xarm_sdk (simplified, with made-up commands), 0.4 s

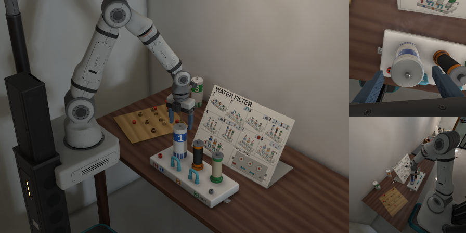R 409 -196 205, -1 0 -100, 27 -96 0, 80. Base. Camera -796 -1515 1375, 56 63 -54, 75 -67 0
arm.set_servo_cartesian([409.2, -196.5, 204.5, 180.0, 0.4, 15.9])
arm.set_gripper_position(617)
base.move(0.0, 0.0, 0.0)

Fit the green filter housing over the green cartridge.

arm.set_servo_cartesian([449.6, -164.7, 242.3, 180.2, 0.5, 24.5])
base.move(-0.1, 0.0, 0.0)
